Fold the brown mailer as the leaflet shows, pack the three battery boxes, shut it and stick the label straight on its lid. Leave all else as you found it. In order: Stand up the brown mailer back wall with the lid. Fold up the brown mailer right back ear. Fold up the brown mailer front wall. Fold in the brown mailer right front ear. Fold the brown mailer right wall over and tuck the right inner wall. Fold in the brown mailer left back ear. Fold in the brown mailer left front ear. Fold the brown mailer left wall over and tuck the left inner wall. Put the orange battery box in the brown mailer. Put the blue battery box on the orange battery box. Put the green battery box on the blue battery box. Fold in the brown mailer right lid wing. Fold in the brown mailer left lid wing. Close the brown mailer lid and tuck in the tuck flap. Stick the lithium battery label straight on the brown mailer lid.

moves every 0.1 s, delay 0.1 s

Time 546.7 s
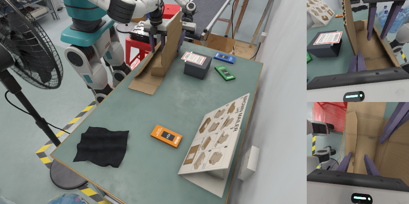C549 R502653480507600497591492460048e470566414 L532657486468558425408500540003e502587582

R466483493502504500478e491491478
R464487489502504500500
R463489486502504501489
R463491486502505501500
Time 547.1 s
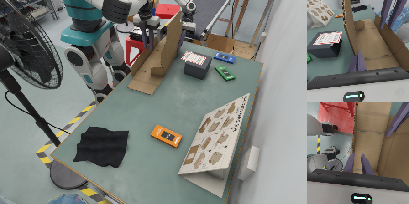C549 R488646477508600500589493455017e465563404 L532657486467558426409501541002e502587581

R466492487502504500500
R479495492
R493498497500501501500
hold
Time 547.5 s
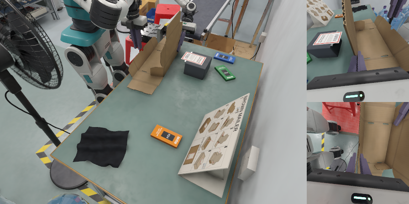C549 R476643472508600502587494451015e460563398 L532657486467558426409501541002e502587581

hold
R491502481503503499494
R481504462505507497485
R475505454506509496500
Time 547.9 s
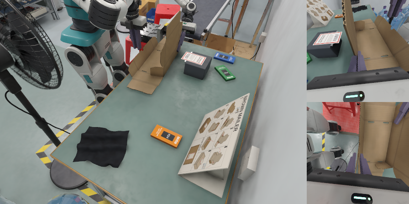C549 R474644467509600504585495447015e450563389 L532657486467558425409501541002e502587581

R475508458506508496500
R475520470504506497500e448498474
R477532483e467508489
R484538489500501500500e481514497
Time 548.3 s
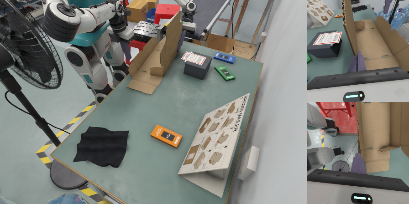C549 R463650451515598510578495438000e428563376 L532657486467558426409501541002e502587581

R494536488
R507521486
R518505484
R526492485
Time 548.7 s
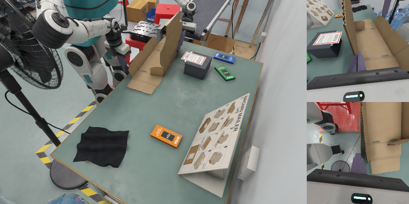C549 R462662446515598510578495438000e425565376 L532657486467558426409501541002e502587581

R528486489
R531485497
R532486505
R529489514e528496510 L496507501
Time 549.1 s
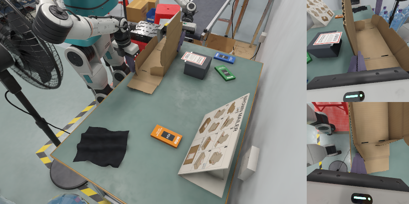C549 R475657443514598510578495438000e431561377 L532657486467557425409501541002e502588581

R525492520e530499513
R518497526e528506516
R510502530e525510517
R501506529
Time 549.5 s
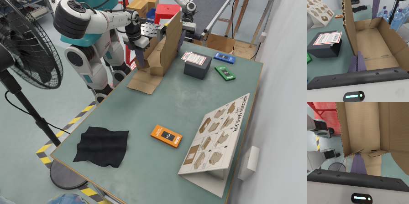C549 R484654452514598510578495438000e444563384 L532657486467558425409501541002e502587581

R496508525
R497505514
R499499504
R503480499
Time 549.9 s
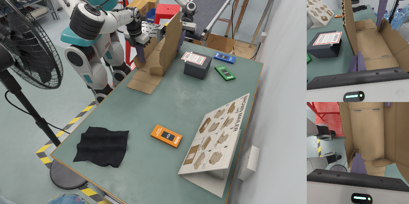C549 R483656461515598510578494438000e447566387 L532657486467558426409501541002e502587581

R505463495500499500519
R501466482499496501500
R496479467498492501540
R492491458497489502540
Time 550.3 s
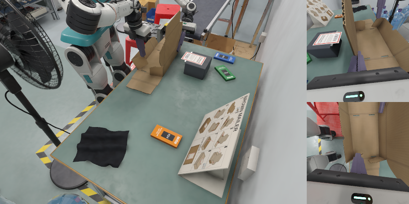C549 R484644455514599509581494441006e442557381 L532657486467558426409501541002e502587581

R489500454496488502540e469482481
R487507454495489503528
R485512457495491503524
R483517461495494504500
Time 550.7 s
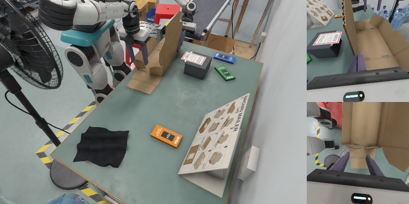C549 R479644436510599506590494456077e429551374 L532657486467558426409501541002e502587581

R481521465494497505512
R481523469494499506500
R480524471494500506512
R481525472494500505500
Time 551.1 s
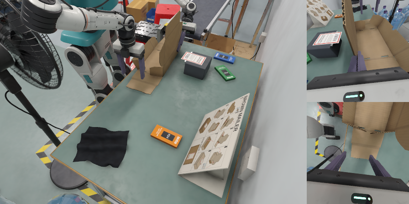C549 R471653421502600498592497460103e423553372 L532657486467558426409501541002e502587581

R482523473495500505500
R489514483497500503500
R496505495
hold
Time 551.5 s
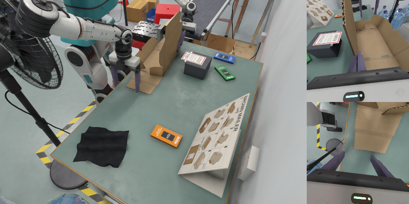C549 R465661412497600492592500461105e421555372 L532657486467558426409501541002e502587581

hold
Re507494501
Re512487501
Re515484502
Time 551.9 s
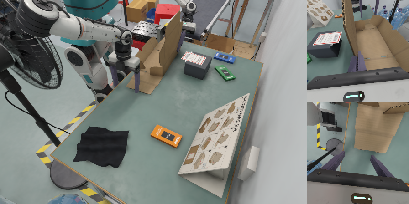C549 R465661412497600492592500461105e423552372 L532657486467558426409501541002e502587581

Re514484502
Re514485503
Re514486504
hold
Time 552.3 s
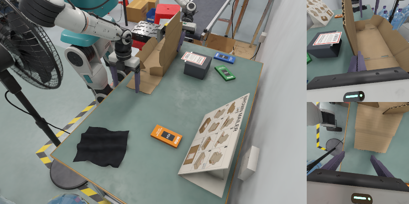C549 R465661412497600492592500461105e429546373 L532657486467558426409501541002e502587581

hold
hold
hold
R499505502500501501504
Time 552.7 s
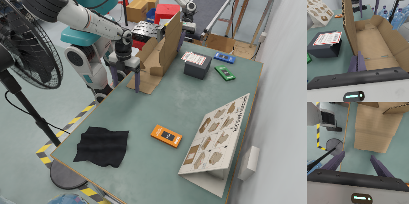C549 R465661412497600492592500460105e430545374 L532657486467558426409501541002e502587581

R497509505500501502507e504510502
R497511506501501502500e502514502
R497511507501501501500e501511501
R500507508e502510502
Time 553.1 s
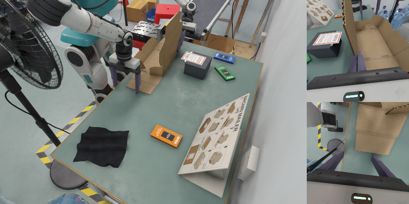C549 R463665414494600493591502459112e431550374 L532657486467558426409501541002e502587581

R504502509e503508502
R503500507e501506501
R502498504e498504500
R502497504e496503499
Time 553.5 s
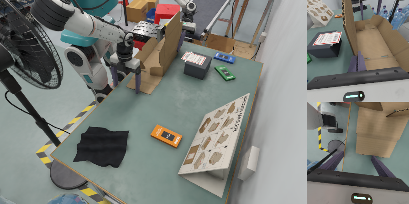C549 R464666416494600492591502458112e431552375 L532657486467558426409501541002e502587581

R503496504e496503499
R503495504e497500499
R504494504e498498499
R504493505e498498499
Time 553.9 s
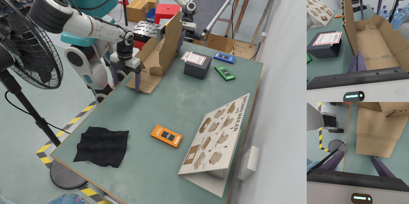C549 R463664416493599492590503457112e430553374 L531657486467558426409501541002e502587581

R504494505
R504496505
hold
hold
